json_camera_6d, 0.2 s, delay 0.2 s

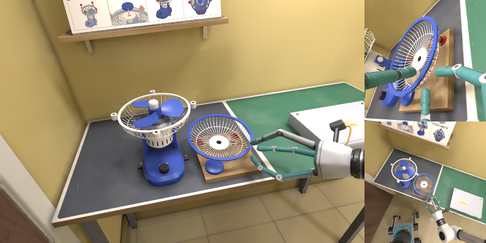R 202 77 557, -67 -2 74, 39 84 38, 32, tips 0 -23 199, 20 11 199, -19 11 199. Base. Camera 454, -8 -82 -57
{"arm": {"position": [0.202, 0.077, 0.557], "rotation": [0.629, -0.541, 0.558, 0.388, 0.841, 0.378], "gripper": 0.032, "thumb": [0.000, -0.023, 0.199], "index": [0.020, 0.011, 0.199], "middle": [-0.019, 0.011, 0.199]}, "base": [0.000, 0.000, 0.000]}

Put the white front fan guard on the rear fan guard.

{"arm": {"position": [0.210, 0.069, 0.566], "rotation": [0.501, -0.576, 0.646, 0.551, 0.788, 0.275], "gripper": 0.032, "thumb": [0.000, -0.023, 0.199], "index": [0.020, 0.011, 0.199], "middle": [-0.018, 0.011, 0.199]}, "base": [0.000, 0.000, 0.000]}
